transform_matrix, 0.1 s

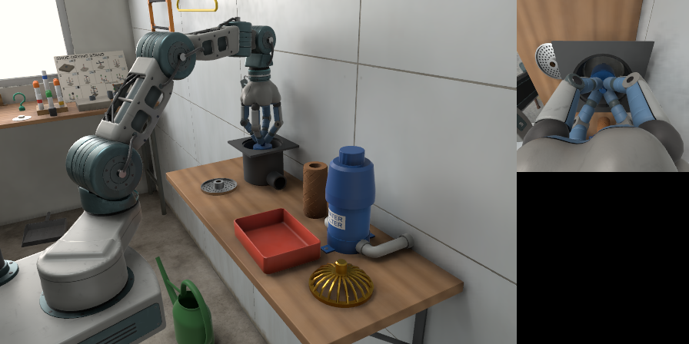R 638 177 129, 0 0 -100, 51 -86 0, 9, tips 0 -13 158, 14 0 157, 0 14 158, -14 0 157. Base. Camera -103 -670 484, 60 70 -38, 75 -66 -4
matrix: 0.858 0.513 0.000 0.638 0.513 -0.858 -0.003 0.177 -0.001 0.003 -1.000 0.129; gripper: 0.009; thumb: 0.000 -0.013 0.158; index: 0.014 0.000 0.157; middle: 0.000 0.014 0.158; ring: -0.014 0.000 0.157
base: 0.000 0.000 0.000

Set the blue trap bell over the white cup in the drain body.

matrix: 0.858 0.513 0.002 0.638 0.513 -0.858 -0.003 0.177 0.000 0.004 -1.000 0.111; gripper: 0.000; thumb: 0.000 -0.004 0.153; index: 0.004 0.000 0.152; middle: 0.000 0.000 0.150; ring: -0.001 0.000 0.151
